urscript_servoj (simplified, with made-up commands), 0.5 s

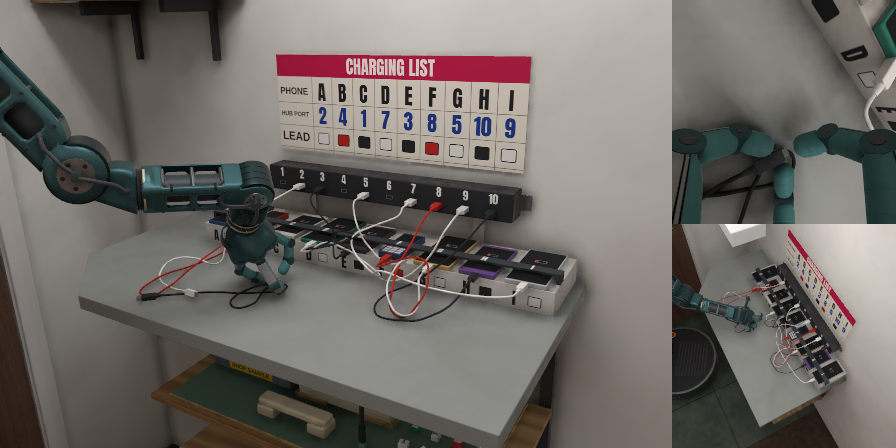R joints 13 26 60 33 -95 24, 577 -21 8, 49 12 -86, 62 -74 25, 23, tips 0 -19 136, 16 9 136, -18 11 138. Torso joints 786. Base. Camera 146 -1018 491, 46 82 -33, 87 -50 -3
servoj([0.2321, 0.4538, 1.0427, 0.5819, -1.6649, 0.4251])
rq_move(216)
set_thumb([0.000, -0.019, 0.136])
set_index([0.016, 0.009, 0.136])
set_middle([-0.018, 0.011, 0.138])
set_torso([0.786])
set_base([0.000, 0.000, 0.0000])

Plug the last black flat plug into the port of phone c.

servoj([0.2267, 0.4205, 1.0904, 0.5933, -1.6309, 0.5032])
rq_move(233)
set_thumb([0.000, -0.014, 0.136])
set_index([0.012, 0.007, 0.136])
set_middle([-0.013, 0.008, 0.137])
set_base([0.000, 0.000, 0.0004])
